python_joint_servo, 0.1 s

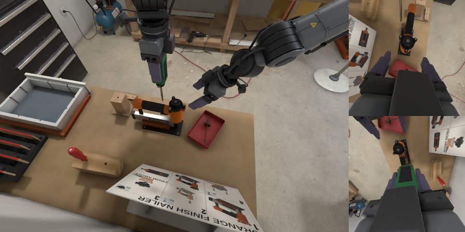R joints 114 7 -110 113 -65 15 106, 369 10 1204, 0 0 -100, 100 -3 0, 46. L joints 79 61 -111 126 -36 -2 54, 335 126 1079, -1 -59 -81, -100 1 0, 84. Torso joints 627. Base. Camera 717 141 1544, -51 -13 -85, -22 98 -2
right.servo_j([1.982, 0.120, -1.928, 1.966, -1.140, 0.264, 1.855])
right.gripper.move(0.046)
left.servo_j([1.378, 1.072, -1.938, 2.194, -0.631, -0.026, 0.942])
left.gripper.move(0.084)
torso.move(0.627)
base.move(0.000, 0.000, 0.000)

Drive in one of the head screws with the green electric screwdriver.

right.servo_j([1.947, 0.054, -1.935, 1.917, -1.127, 0.242, 1.857])
right.gripper.move(0.036)
left.servo_j([1.323, 1.204, -1.946, 2.163, -0.494, 0.151, 0.799])
